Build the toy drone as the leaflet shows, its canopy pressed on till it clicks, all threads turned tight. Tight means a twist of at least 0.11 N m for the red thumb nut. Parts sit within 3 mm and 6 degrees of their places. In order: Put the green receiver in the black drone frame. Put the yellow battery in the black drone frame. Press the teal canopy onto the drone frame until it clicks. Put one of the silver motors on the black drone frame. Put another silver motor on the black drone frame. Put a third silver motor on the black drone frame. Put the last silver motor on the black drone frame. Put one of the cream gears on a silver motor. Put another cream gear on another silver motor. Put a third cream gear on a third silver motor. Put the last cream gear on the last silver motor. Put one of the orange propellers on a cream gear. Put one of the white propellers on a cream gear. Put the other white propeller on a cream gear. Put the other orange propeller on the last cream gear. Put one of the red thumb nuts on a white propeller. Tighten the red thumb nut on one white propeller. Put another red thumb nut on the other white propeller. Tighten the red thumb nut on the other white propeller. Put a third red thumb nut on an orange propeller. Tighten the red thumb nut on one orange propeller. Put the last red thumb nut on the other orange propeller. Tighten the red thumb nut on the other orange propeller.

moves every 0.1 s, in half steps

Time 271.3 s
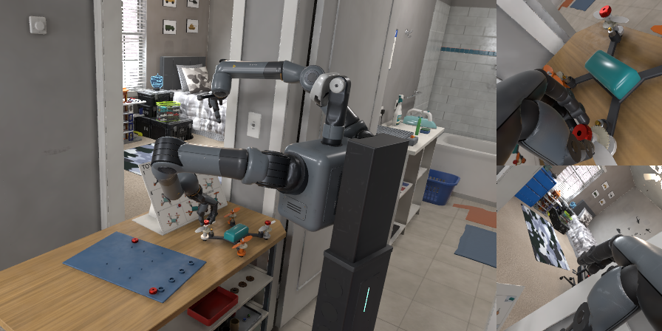C519 R469587679511590542470463588096t517487622i529606623m506607625r482607621e559538623 L473683611500600500432500427017t516472624i525439624m506438624r486457556e449588523

hold
L498506501498522501500t502489498
L497506499498550501500
L496506500498578501500
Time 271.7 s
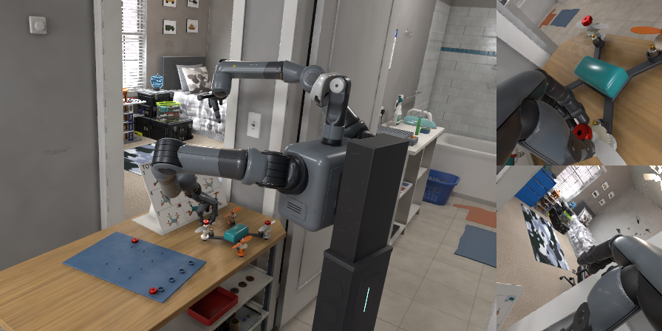C519 R469587679511590542470463588096t517487622i529606623m506607625r482607621e559538623 L473683611500600500420500440017t517472624i525438624m506438624r486457556e448590525

L496506500496600500500e503520581
L496506500496608500500
L496506500497610502500
L497506502497612502500
